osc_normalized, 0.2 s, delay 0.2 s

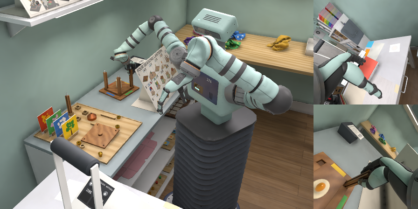R 124 -669 130, 0 0 -100, -94 -33 0, 12, tips 13 27 104, 20 52 105, 5 52 105. L 471 259 512, 0 0 -100, -100 0 0, 81, tips 13 10 103, 18 -89 104, 3 -90 105. Base. Camera 950 887 1036, -46 -69 -55, -83 55 0

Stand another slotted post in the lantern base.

[0.001, -0.004, -0.017, 0.000, 0.000, 0.000, 1.00, -0.014, -0.059, 0.025, 0.004, 0.031, 0.012, 0.002, 0.024, 0.006, 0.000, 0.000, 0.000, 0.000, 0.000, 0.000, -1.00, 0.000, 0.000, 0.000, 0.000, 0.000, 0.000, 0.000, 0.000, 0.000, 0.000, 0.000, 0.000]
